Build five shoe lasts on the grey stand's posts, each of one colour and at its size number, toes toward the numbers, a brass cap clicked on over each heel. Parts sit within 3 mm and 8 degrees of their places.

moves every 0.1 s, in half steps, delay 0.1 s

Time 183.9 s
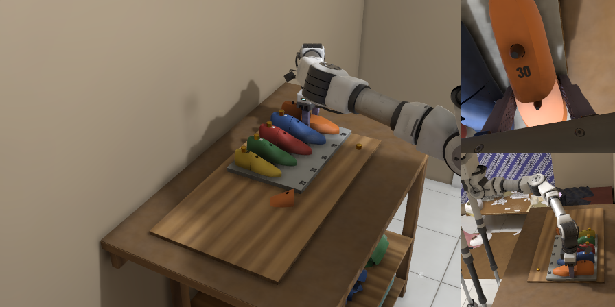C533 R550728635501600500551499586055e546651547

hold
hold
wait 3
R500478500
R500454500
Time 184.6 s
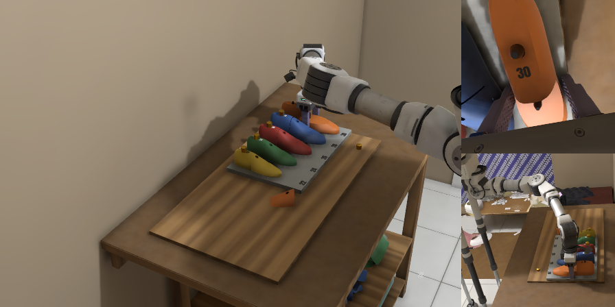C533 R550728635501600500551499586062e546651547

R500432500
R500424496500502500491
R494438478500518500500
R487462458500536500500
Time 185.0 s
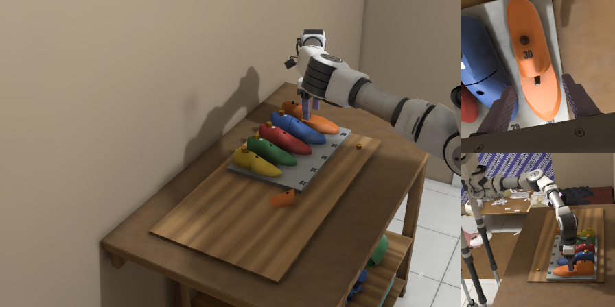C533 R550715634501600500551499586062e546644546

R482482437500552500500
R480492425500564500500
R480498418498568499500
R480502418498570499500
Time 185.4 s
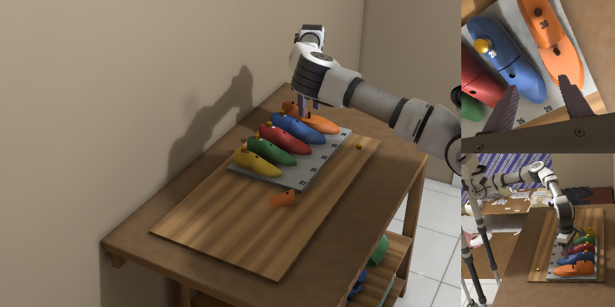C533 R547710622500600500579499561053e538639533

R479504419498570499500
R477504418500570500500
R478506417500568500500
R480506418498568499500
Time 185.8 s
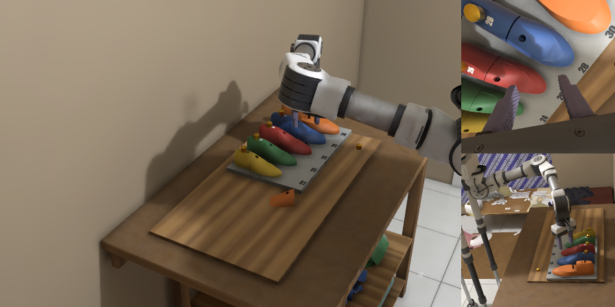C533 R542710604500600500599500513053e529637516

R479508419498570499500
R479508419498570499500
R480508418500568500500
R480510418500568500500
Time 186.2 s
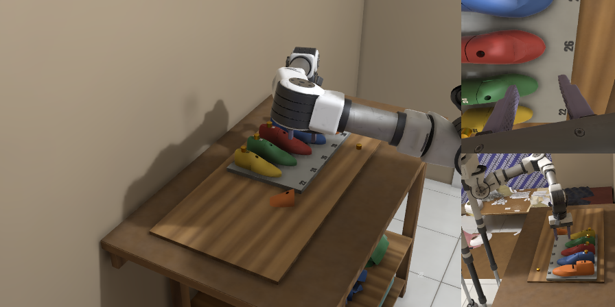C533 R538712586500600500592500462053e525638499

R480510418498570499500
R479512419498570499500
R479514419498570499500
R479514419497570501500
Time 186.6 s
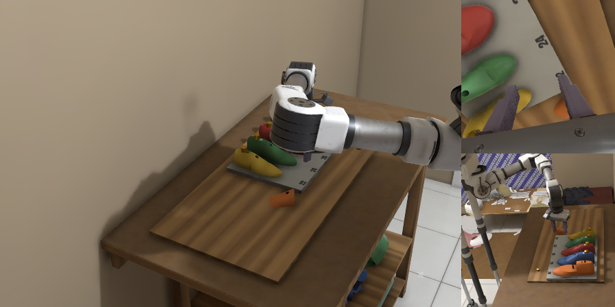C533 R534714568500600500561500421053e524639480

R479516419499568502500
R481520423500566500500
R484522438498554499500
R489522457498536499500
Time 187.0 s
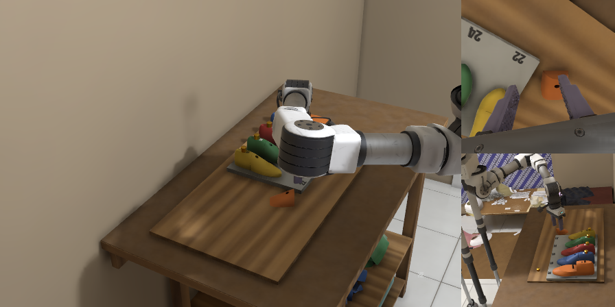C533 R530718551499600501514501401053e526642462

R494516478498518499500
hold
hold
R500500500500500500500
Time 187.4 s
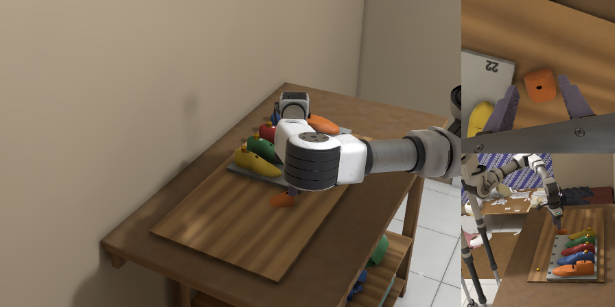C533 R528721545500600500497500400053e527643457

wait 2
R500512500500498500500
R499526502
R499538502
R500544500
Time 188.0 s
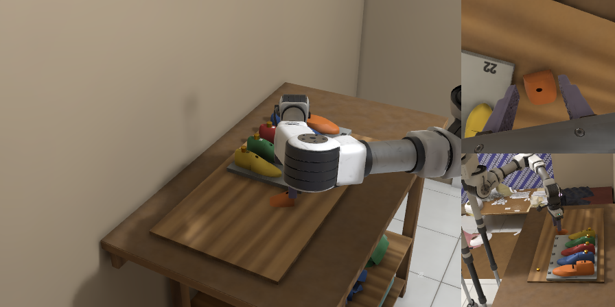C533 R528724545500600500497500400053e527645458

R500538500
R500526500
hold
R500504500
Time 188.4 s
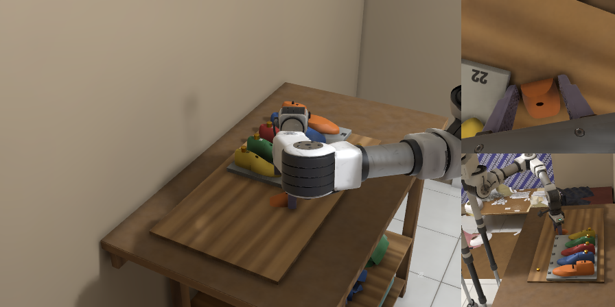C533 R528732545500600500497500400053e526649459

R500502500500500500482
hold
hold
hold
hold
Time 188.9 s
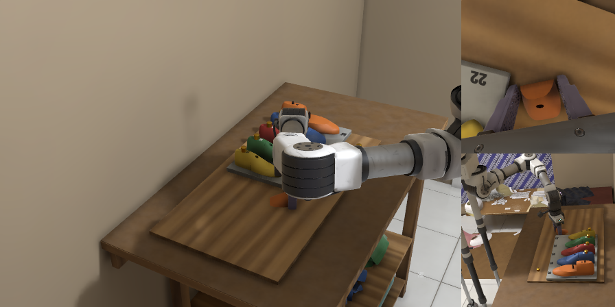C533 R528732545500600500497500400048e526649458

hold
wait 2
R500480500
R503460504500496500500
R507448524500480500500
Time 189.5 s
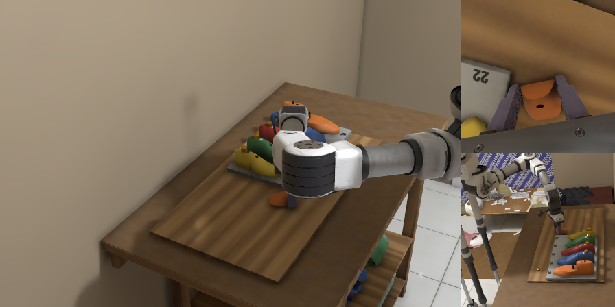C533 R528729545500600500498500400047e526648458

R510448547500462500500
R513456567500446500500
R516466578500436500500
R518474583502432501500
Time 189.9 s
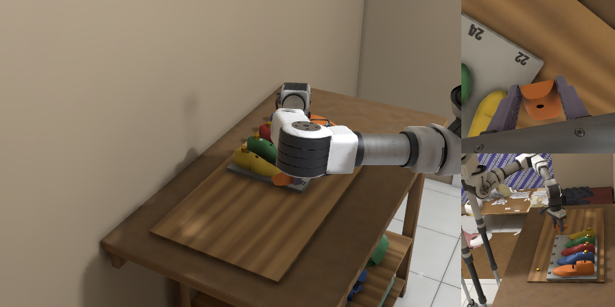C533 R530719556500600500529500404047e525643466

R518478583502432501500
R519482581500434500500
R519484581500434500500
R518486583502432501500
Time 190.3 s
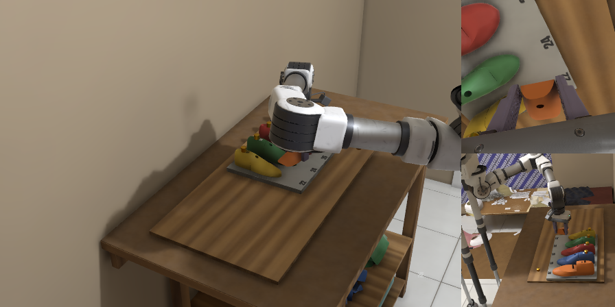C533 R534714574500600499572500431047e523640485

R518488583502432501500
R519488581502432501500
R517490580502432501500
R516490582502432501500
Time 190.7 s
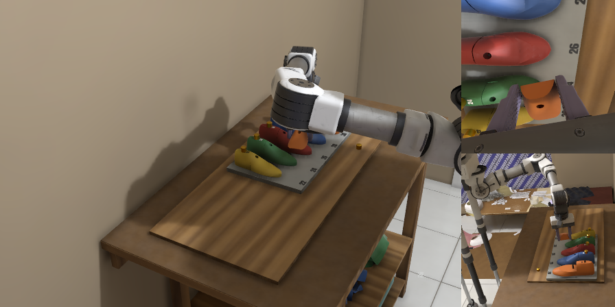C533 R538712592500600500597500476047e525639503

R518492583502432501500
R518494583500432500500
R518494583500432500500
R519494581502432501500
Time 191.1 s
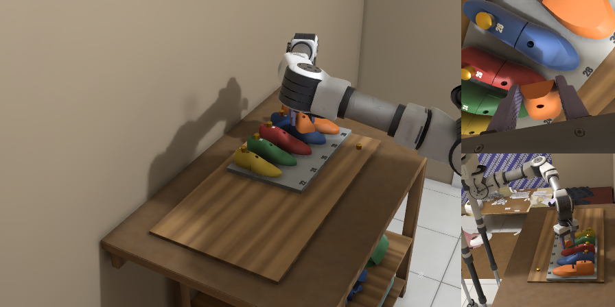C533 R541710611500600499596500527047e531639520

R519496581502432501500
R516498582502432501500
R517500580502434501500
R514504565502446501500
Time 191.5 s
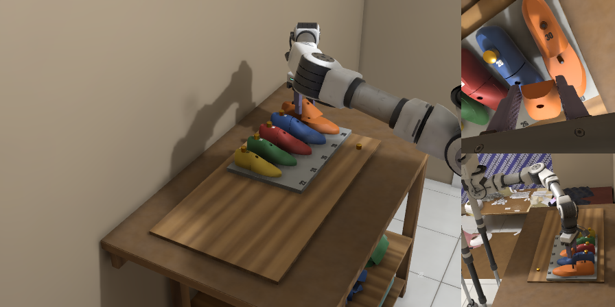C533 R545709629501600500571500571047e540640537

R510506547500462500500
R504504525500480500500
R501502507
hold
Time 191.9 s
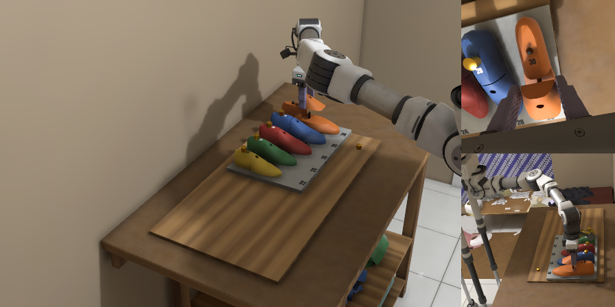C533 R547710637501600500552500586047e548643548

hold
R500510500
R501520498
R501524498
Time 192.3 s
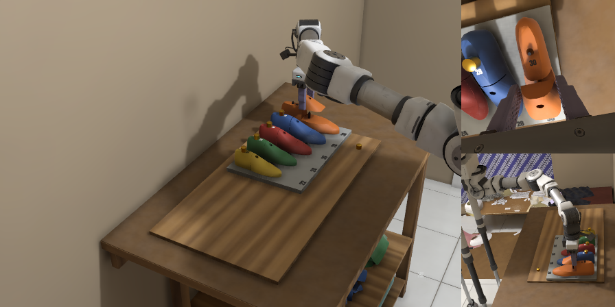C533 R547712637501600500552500586047e548644548

R498522499
R499522502
R501520503
R500522500
